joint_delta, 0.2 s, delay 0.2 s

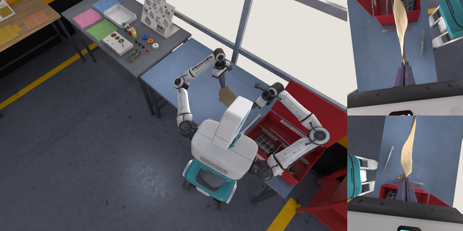R joints 126 29 -97 96 -55 82 -10, 424 -39 299, 6 25 -97, 98 -22 0, 2. L joints 99 40 -64 80 106 -114 -54, 482 206 301, -5 -25 -97, -98 22 -1, 2. Torso joints 338. Base. Camera -399 -61 1489, 37 32 -87, 54 -84 -8

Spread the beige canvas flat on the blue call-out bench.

R511505504570501469557499 L528580439592559543514498 T501 B500500500
